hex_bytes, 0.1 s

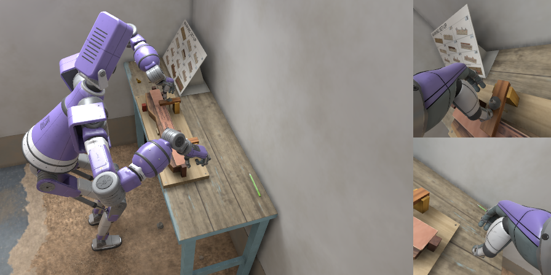R 37 1135 946, -1 100 0, 94 1 33, 44, tips 15 17 124, 24 76 125, 6 76 125, -10 40 66. L -120 1198 1472, 0 100 0, -38 0 -92, 50, tips 15 -14 125, 24 -80 125, 6 -79 125, -10 -40 66. Base. Camera 2107, 5 72 70, 100 -7 0

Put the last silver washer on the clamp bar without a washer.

8008008008008008008A380080080080080080080080080080080080074C7287F37FD80074C7A9800800800800800800800800800800800800800800800
